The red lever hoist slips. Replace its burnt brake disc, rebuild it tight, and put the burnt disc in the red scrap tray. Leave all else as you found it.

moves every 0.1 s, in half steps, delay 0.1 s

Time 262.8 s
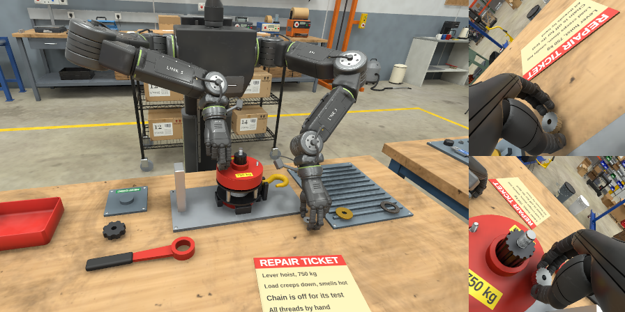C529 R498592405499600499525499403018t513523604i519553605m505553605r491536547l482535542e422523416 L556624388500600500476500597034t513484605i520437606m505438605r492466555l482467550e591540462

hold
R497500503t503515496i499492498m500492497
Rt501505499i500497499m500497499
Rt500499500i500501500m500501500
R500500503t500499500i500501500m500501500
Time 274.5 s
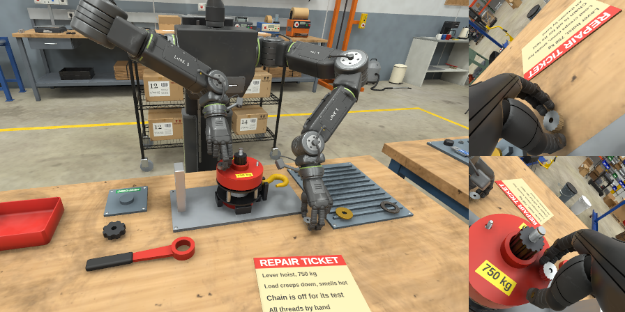C529 R496592409501600500526500403040t514517605i523568606m506570606r492534555l482533550e424511419 L557624388500600500475500597034t513484605i520437606m505438605r492466555l482467550e591539461

R495504477501480501500m499489498e486502502
R531502480500464500500i497490499m500497500e507500499
R537500488500454500500i499493499m500501500e503498500
R522500494500460500500i499495499m500502501
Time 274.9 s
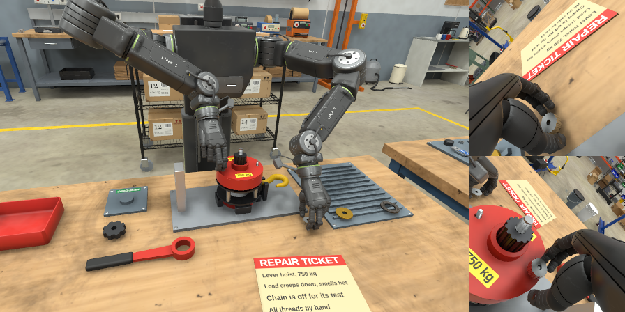C529 R497593406500600500540500409032t513516605i519561605m505561605r492534555l482533550e422511419 L556624388500600500476500597034t513484605i520437606m505438605r492466555l482467550e590539461

R506498500500474500500i500499500
R497498500i501502501
hold
hold
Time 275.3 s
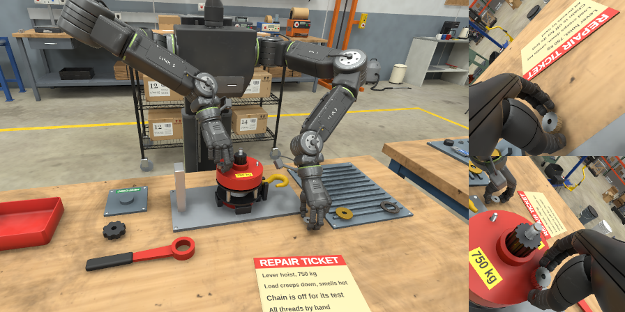C529 R497593406500600500551500414033t513516605i520562606m505562606r492534555l482533550e420511420 L556624388500600500476500597034t513484605i520437606m505438605r492466555l482467550e590539461

Ri500501500
Rt500503500i500496500m500497500
Rt500505500i500494500m500494500
Rt500505500i500494500
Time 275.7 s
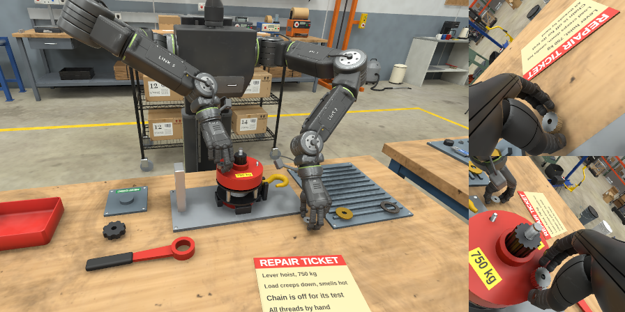C529 R498593405500600500551500414028t513518605i520559606m505560606r492534555l482533550e420511420 L557624388500600500476500597034t513484605i520437606m505438605r492466555l482467550e590539461

Rt500505500i500494500m500494500
Rt500504500i500494500m500494500
Rt500502500m500494500
Rt500503499i499496499m500498499
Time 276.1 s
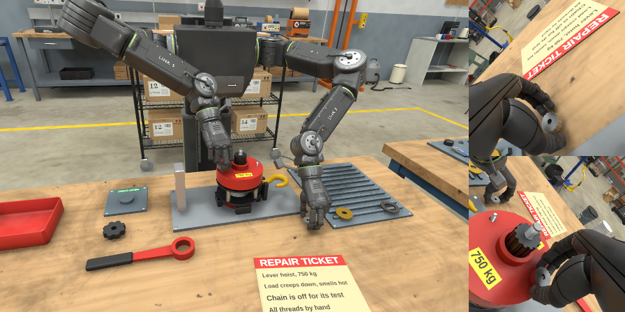C529 R498593405500600500550500414020t513521605i520554606m505554606r492534555l482533550e420511420 L557624388500600500476500597034t513484605i520437606m505438605r492466555l482467550e590539461

Rt501512496i499493497m500495497r500500499l500500498
R498500504t502520494i498490497m499492496r500500497
Rt502522493i498489496m499491496l501500498
R500498503499502499500i498488496m499490496l501500498
R500498503500510500500m500490496r500500498
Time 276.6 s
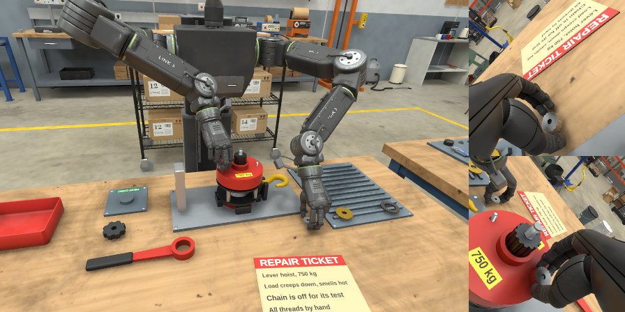C529 R498593406500600500550500414018t513523604i520554606m504553605r492534553l482533548e420511420 L557624388500600500476500597034t513484605i520437606m505438605r492466555l482467550e590539461

R500500503500520500500r500500498l500500498
R503500503500526500500r500500498l500500498
R503500503499530501500
R503500503499540501500r500500498l500501498
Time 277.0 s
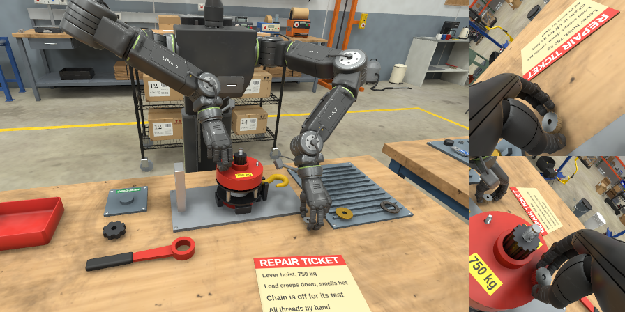C529 R498593406500600500537500407017t510523604i520553605m505554605r492534550l482533546e423511419 L556624388500600500476500597034t513484605i520437606m505438605r492466555l482467550e590539461

R501500504500550500500e546502494
R500500503500554500500
R500500503500550500500t508521493r500501498l500501498e551492500
R500500503499534501500
